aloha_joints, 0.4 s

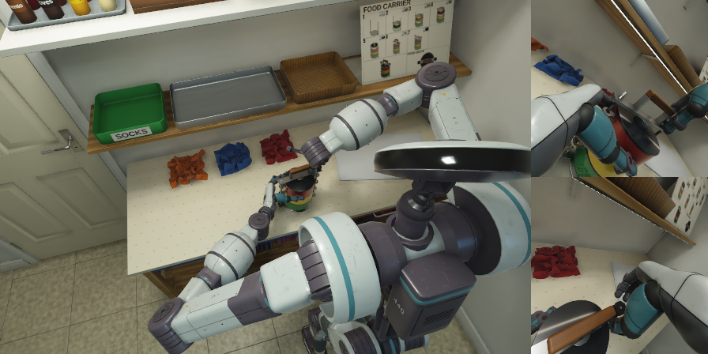R joints 111 21 -110 123 66 -104 148, 535 -4 1019, 0 -1 -100, 69 -72 0, 45, tips 21 25 153, 33 90 155, 9 92 154. L joints 18 60 -43 124 136 11 -11, 517 107 937, 20 -95 -26, -98 -21 0, 112, tips 21 6 154, 30 -127 154, 6 -125 155. Torso joints 530. Base. Camera -160 389 2036, 56 -14 -81, -27 -96 -2
[0.306, 1.054, -0.752, 2.161, 2.378, 0.191, -0.190, 0.94, 0.021, 0.006, 0.154, 0.030, -0.127, 0.154, 0.006, -0.125, 0.155, 1.941, 0.371, -1.912, 2.153, 1.151, -1.823, 2.589, 0.38, 0.021, 0.025, 0.153, 0.033, 0.090, 0.155, 0.009, 0.092, 0.154, 0.530, 0.000, 0.000, 0.000]

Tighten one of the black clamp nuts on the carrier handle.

[0.311, 1.056, -0.758, 2.162, 2.381, 0.190, -0.193, 0.81, 0.022, -0.008, 0.156, 0.029, -0.119, 0.156, 0.006, -0.121, 0.156, 1.980, 0.415, -1.955, 2.218, 1.041, -1.711, 2.403, 0.36, 0.021, 0.026, 0.154, 0.034, 0.090, 0.154, 0.009, 0.089, 0.154, 0.530, 0.000, 0.000, 0.000]
